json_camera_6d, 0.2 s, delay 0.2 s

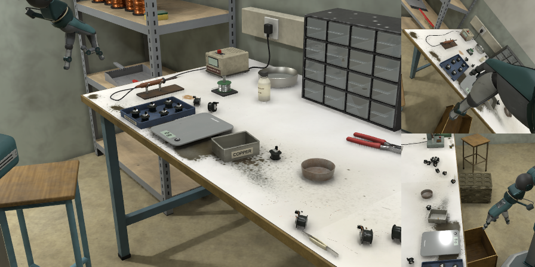R -330 -208 1491, 4 91 41, 71 -31 63, 71, tips 15 -12 123, 16 105 124, 6 44 79. Camera 656, -5 -91 -40
{"arm": {"position": [-0.330, -0.208, 1.491], "rotation": [-0.700, -0.264, 0.664, 0.713, -0.312, 0.628], "gripper": 0.071, "thumb": [0.015, -0.012, 0.123], "index": [0.016, 0.105, 0.124], "middle": [0.006, 0.044, 0.079]}}

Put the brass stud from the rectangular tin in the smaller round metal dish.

{"arm": {"position": [-0.316, -0.204, 1.490], "rotation": [-0.674, -0.275, 0.685, 0.737, -0.303, 0.604], "gripper": 0.053, "thumb": [0.015, 0.001, 0.124], "index": [0.016, 0.092, 0.125], "middle": [0.006, 0.043, 0.074]}}
